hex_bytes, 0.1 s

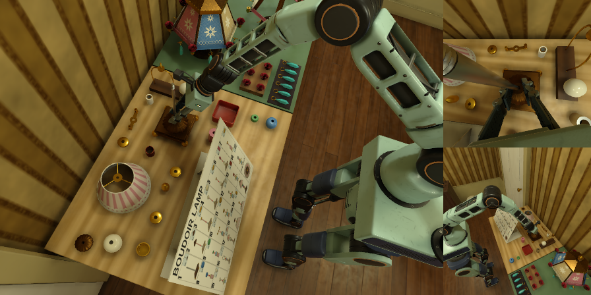R -68 846 511, -50 87 -2, -2 1 100, 26. Base. Camera 929, 10 90 42, 99 -11 0

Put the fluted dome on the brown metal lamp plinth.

800800800800800800BB4800800800
